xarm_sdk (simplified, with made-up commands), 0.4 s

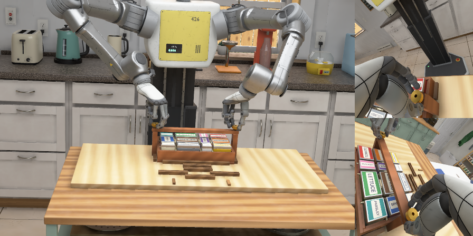R 533 -176 140, 0 -1 -100, 81 58 -1, 29, tips 15 28 134, 26 73 135, 7 73 136, -11 43 71. L 569 116 141, 0 1 -100, 88 48 1, 28, tips 15 -28 134, 26 -73 135, 7 -73 135, -11 -44 71. Base. Camera 2473 -485 715, -94 19 -27, 18 98 5
right.set_servo_cartesian([533.3, -176.1, 139.6, -179.6, 0.5, 125.7])
right.set_gripper_position(237)
right.move_thumb(14.8, 28.0, 134.4)
right.move_index(25.6, 73.1, 135.4)
right.move_middle(6.8, 73.1, 135.5)
right.move_ring(-10.6, 43.1, 70.9)
left.set_servo_cartesian([569.4, 115.7, 141.2, 179.6, -0.6, 118.4])
left.set_gripper_position(231)
left.move_thumb(14.9, -28.4, 133.8)
left.move_index(26.0, -72.8, 135.5)
left.move_middle(7.1, -72.8, 135.2)
left.move_ring(-10.7, -43.6, 71.0)
base.move(0.0, 0.0, 0.0)

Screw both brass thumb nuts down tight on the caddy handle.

right.set_servo_cartesian([535.0, -174.1, 141.5, -180.0, 0.2, 178.6])
right.move_thumb(14.9, 28.0, 134.5)
right.move_index(25.6, 73.2, 135.4)
right.move_middle(6.8, 72.8, 135.5)
left.set_servo_cartesian([569.9, 118.2, 140.5, 180.0, -0.2, 171.3])
left.set_gripper_position(235)
left.move_thumb(15.0, -28.0, 133.9)
left.move_index(25.9, -72.6, 135.5)
left.move_middle(7.2, -72.7, 135.2)
left.move_ring(-10.7, -43.6, 71.1)
base.move(0.0, 0.1, 0.0)
